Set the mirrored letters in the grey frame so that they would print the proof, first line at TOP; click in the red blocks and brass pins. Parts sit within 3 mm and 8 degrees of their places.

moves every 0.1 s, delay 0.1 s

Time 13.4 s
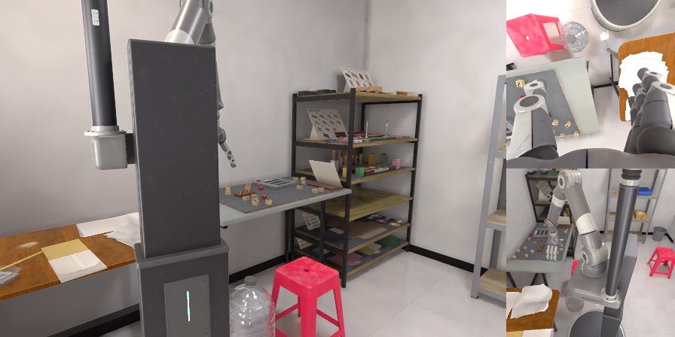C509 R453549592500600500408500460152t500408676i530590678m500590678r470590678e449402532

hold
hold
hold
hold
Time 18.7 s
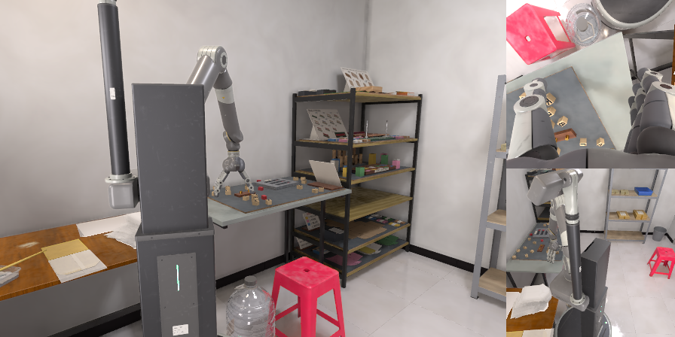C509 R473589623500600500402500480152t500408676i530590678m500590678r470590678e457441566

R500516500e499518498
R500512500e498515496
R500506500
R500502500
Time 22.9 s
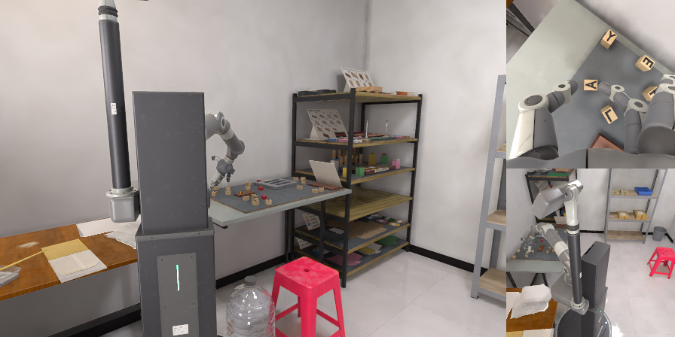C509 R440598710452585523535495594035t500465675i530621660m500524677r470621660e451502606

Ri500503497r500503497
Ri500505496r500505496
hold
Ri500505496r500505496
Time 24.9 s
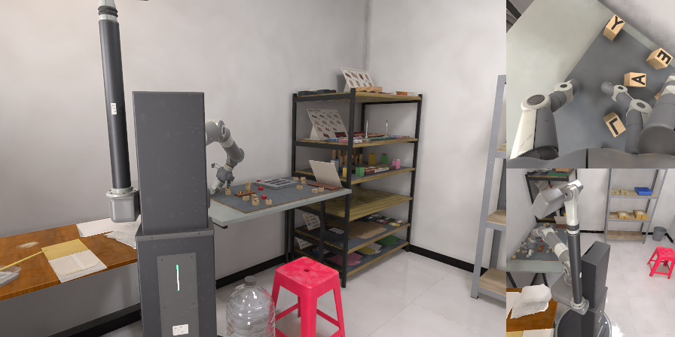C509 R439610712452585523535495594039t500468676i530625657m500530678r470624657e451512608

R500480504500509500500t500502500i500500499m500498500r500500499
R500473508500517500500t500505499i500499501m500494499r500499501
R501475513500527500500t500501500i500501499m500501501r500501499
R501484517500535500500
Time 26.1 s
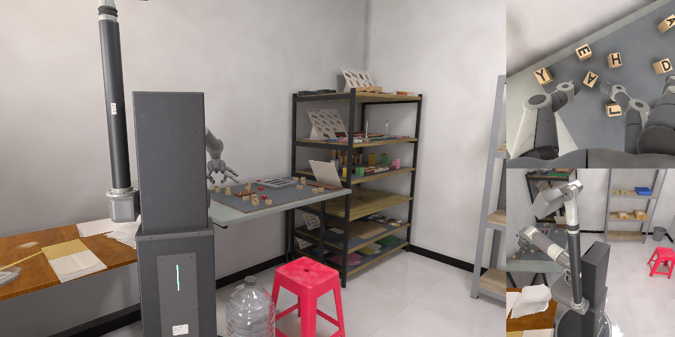C509 R441597730502585552600496503033t500471676i530625657m500527678r470625657e417497606

R498509508501514498500
R498507503
R500505501
R501502500500500500500
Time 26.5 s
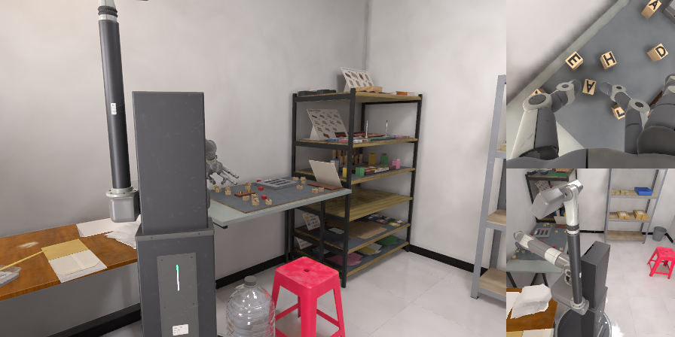C509 R441600733514585551598495481033t500471676i530625657m500527678r470625657e409508608

hold
hold
hold
R500507500
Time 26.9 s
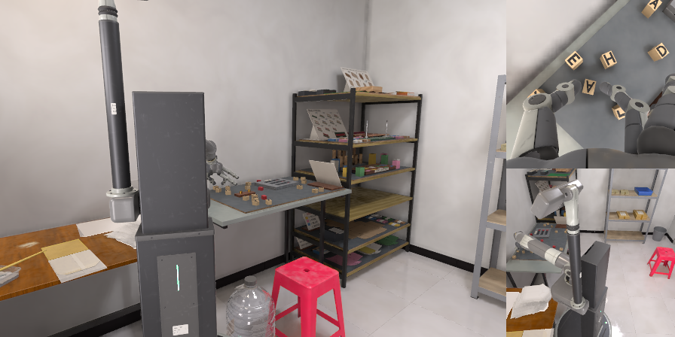C509 R441600734514585551598495481033t500471676i530625657m500527678r470625657e409508608

R500514500
R500517500
R500515500
R500512500
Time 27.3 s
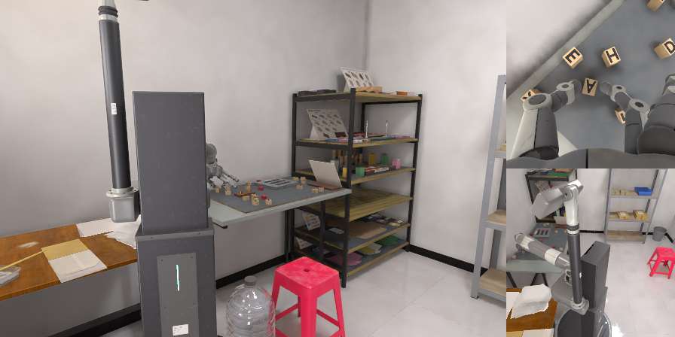C509 R441607733514585551598495481033t500471676i530625657m500527678r470625657e410513609

R500508500
R499503500
hold
hold
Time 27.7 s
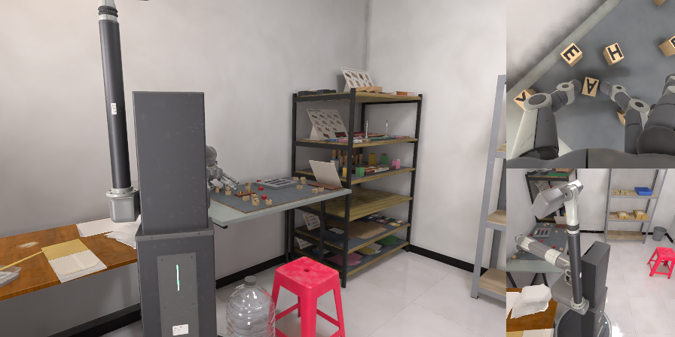C509 R441609734514585551598495481033t500471676i530625657m500527678r470625657e410514609

R500500500
Rt500504500m500496500
Rm500495500
Rt500504500m500495500
Rt500504500m500495500
Rt500504500m500496500
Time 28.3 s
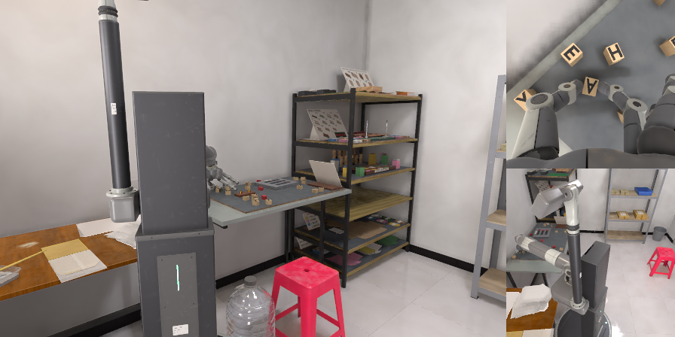C509 R441609734514585551598495481025t500475676i530625657m500523678r470625657e410514609

Rt500501500i500499501m500497499r500499501
Rt500502499i500494505m500495498r500494505
R500496500i500493506r500493506
R502490499t500504499i500492506m500494498r500492506
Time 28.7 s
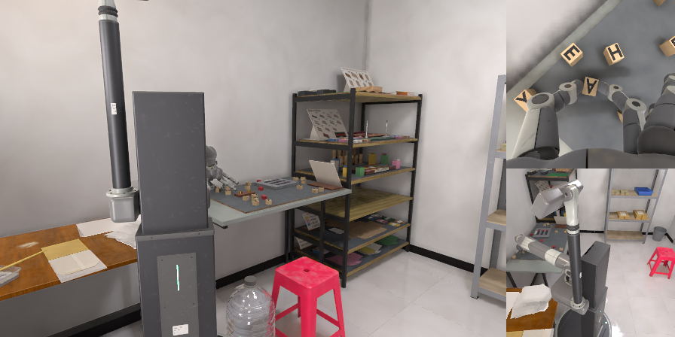C509 R441609733514585551598495481023t500475676i530622659m500522678r470622659e410514609

R513479497500503500500i500492506r500492506
R526471493500507500500i500492505r500492505
R543474489500511500500
R555482486500514500500i500496503r500496503e507492500
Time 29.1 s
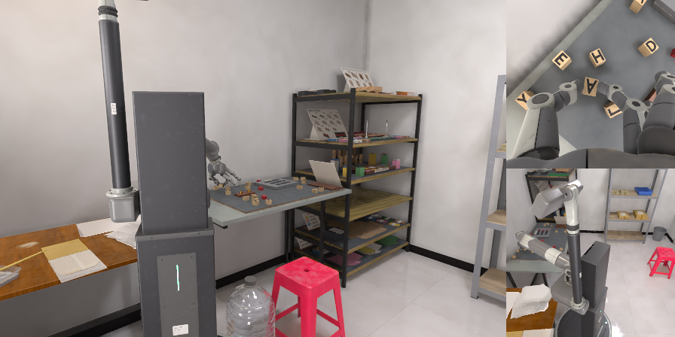C509 R449599731518585550596495474023t500476676i530612666m500521678r470612666e410508608

R563491485500515500500
R563496485500516499500
R564500484500516499500
R563503484500516500500
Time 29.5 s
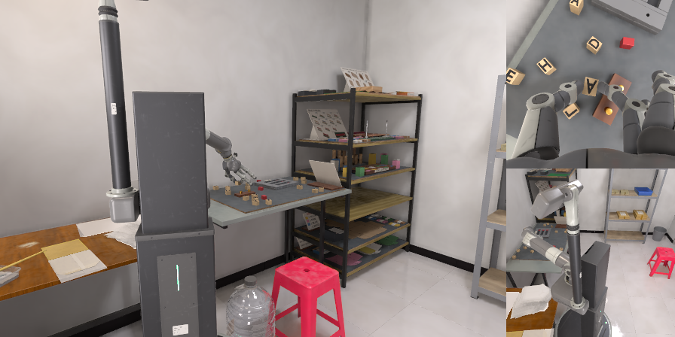C509 R480596723531585544586495449023t500476676i530609668m500521678r470609669e418507609

R563507485500516500500
R560512485499515499500
R551517487500513499500
R540521491500510499500
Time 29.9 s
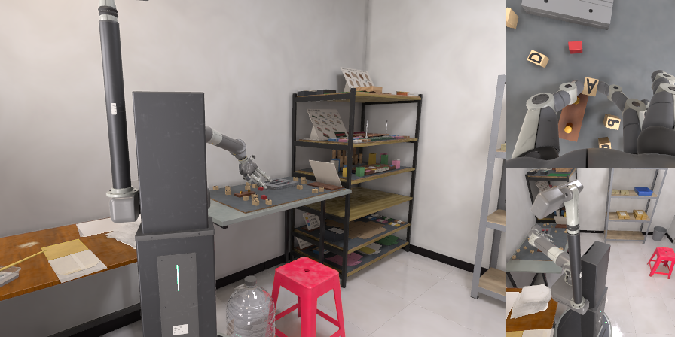C509 R507601717540585535572495431023t500476676i530609669m500521678r470609669e430515611

R522518495500505500500
R508512498
R500507500501500499500
R500507500
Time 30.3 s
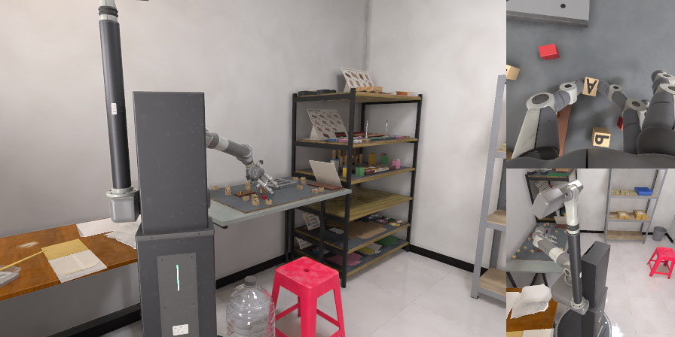C509 R513607715542585534569495428023t500476676i530609669m500521678r470609669e434521611

R500506500
R500504500
hold
hold
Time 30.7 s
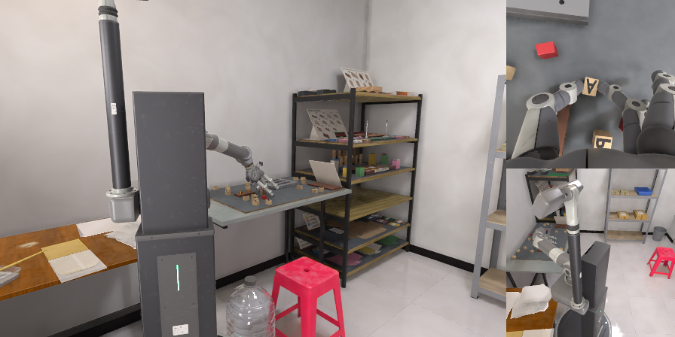C509 R513609715542584534569495428023t500476676i530609669m500521678r470609669e434522611

hold
Rt500502499m500497499
Rt500499500m500499500
Rt500498500m500502500
Rt500497500m500503500
Rt500496500m500504500
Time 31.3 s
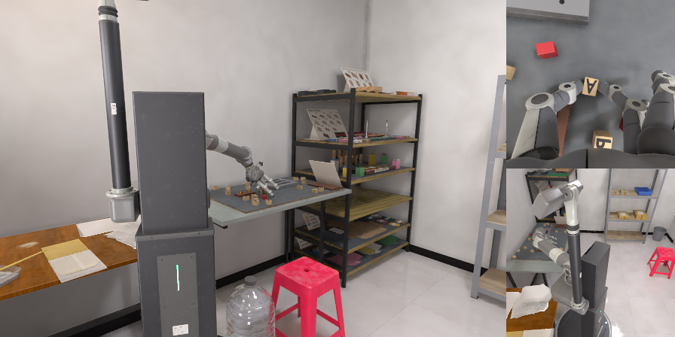C509 R513609715542584534569495428025t500474676i530609669m500523678r470609669e434522611

Ri500503498m500504500r500503498
Ri500509494m500503500r500509494
Ri500511492r500512492
R500498500i500510492r500510492
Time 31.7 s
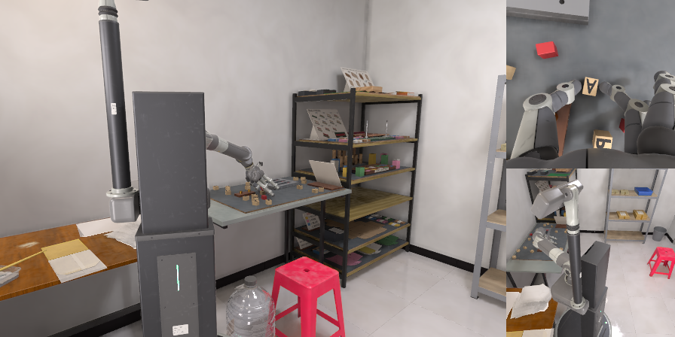C509 R513609715542584534569495428033t500471676i530617664m500527678r470618663e434522611

R499494500i500507494r500506495
R493487501500498500500r500505496
R481479502500493500500i500503498
R465477504501486500500r500503497
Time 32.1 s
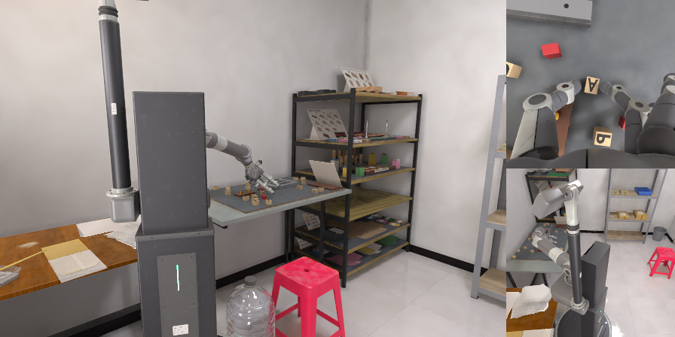C509 R511605716541584535571495430033t500471676i530623658m500527678r470622659e433520611

R452482506501481500500
R445489508501478499500r500503497
R443493508501477499500i500501498
R443495508501477500500
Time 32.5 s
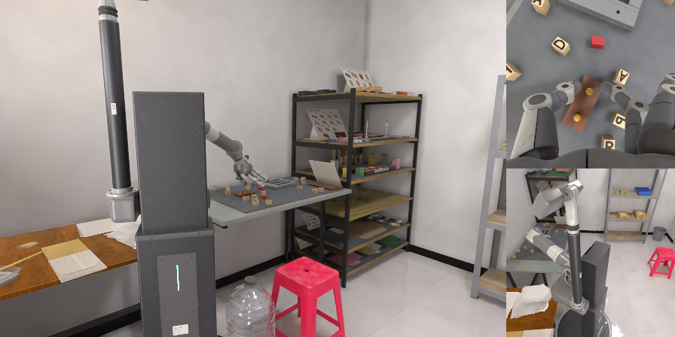C509 R489598719529583547589495454033t500471676i530623659m500527678r470622660e424503608

R443496508501476500500i500503497
R444498509502476500500i500503497
R444498509502476501500i500503497
R443498509501476501500i500503497
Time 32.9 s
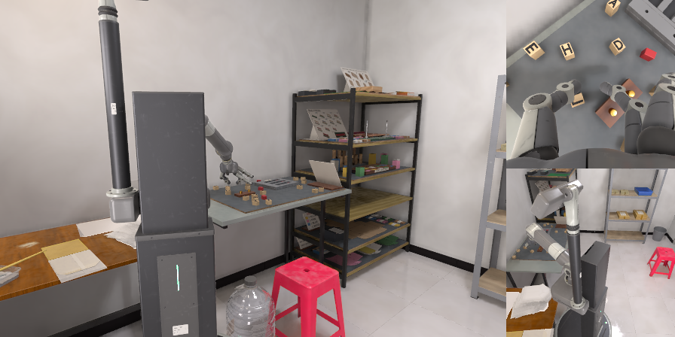C509 R463597723511582557599494489033t500470676i530621661m500527678r470622659e424491605

R444499509501477501500i500503497
R444500510502477501500i500503497
R444501510502476501500
R448502510501477502500i500503497
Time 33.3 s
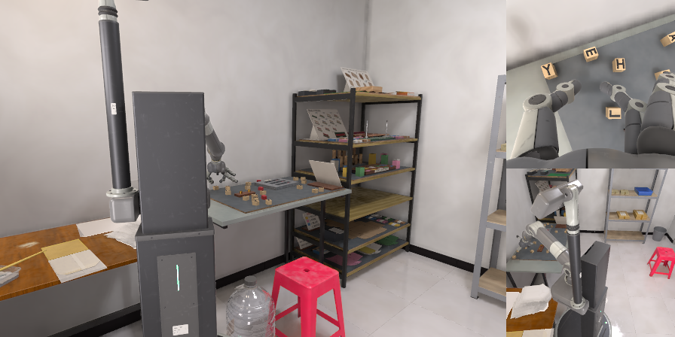C509 R436596727490580559597494525034t500470676i530618663m500527678r470622659e429488604

R452504509501479502500i500503497
R462506507501483502500i500503497
R473508505501488502500i500504496
R485509503501493501500
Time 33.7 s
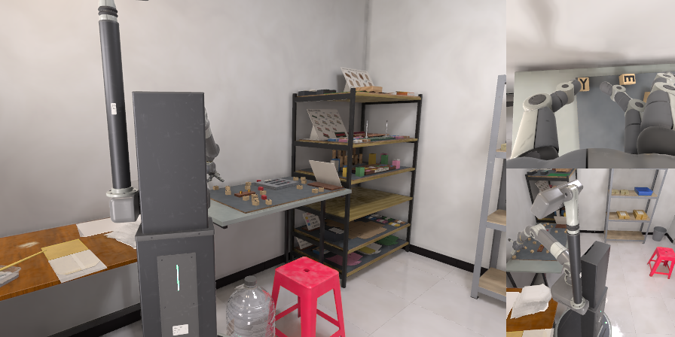C509 R416598731472579554585495552034t500470676i530616665m500527678r470622659e431495606

R494507501i500506495
R499503500
hold
R501501500i500505496
